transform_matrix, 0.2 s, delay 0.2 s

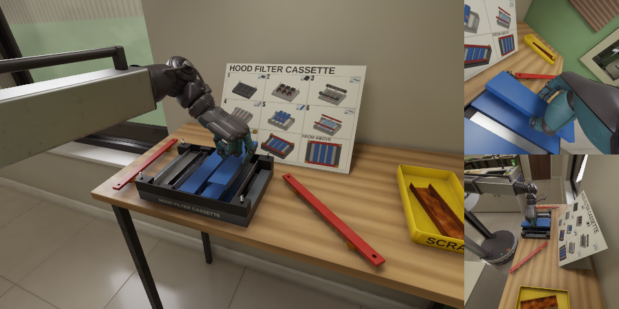R 698 -445 107, 0 -6 -100, -29 -96 6, 39, tips 15 18 122, 23 73 123, 7 73 123, -8 29 71, -16 30 61. Base. Camera 173 -515 425, 85 13 -50, 12 -99 -6
matrix: 0.957 -0.290 -0.004 0.698 -0.290 -0.955 -0.058 -0.445 0.013 0.056 -0.998 0.107; gripper: 0.039; thumb: 0.015 0.018 0.122; index: 0.023 0.073 0.123; middle: 0.007 0.073 0.123; ring: -0.008 0.029 0.071; little: -0.016 0.030 0.061
base: 0.000 0.000 0.000

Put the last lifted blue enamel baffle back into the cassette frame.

matrix: 0.957 -0.290 -0.012 0.725 -0.290 -0.955 -0.056 -0.354 0.005 0.058 -0.998 0.117; gripper: 0.024; thumb: 0.016 0.035 0.119; index: 0.023 0.065 0.122; middle: 0.006 0.065 0.121; ring: -0.008 0.028 0.066; little: -0.016 0.030 0.058
